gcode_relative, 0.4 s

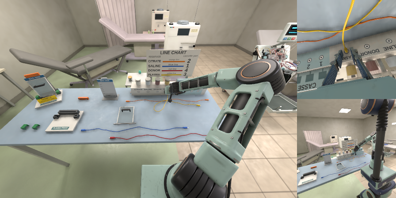R 676 -39 78, 68 2 -73, -3 100 0, 30. Base. Camera 2 135 675, 70 0 -71, 0 -100 0

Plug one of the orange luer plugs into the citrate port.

G91 G1 X-22.4 Y46.4 Z20.9 A-0.3 B1.9 C13.2 S30.1
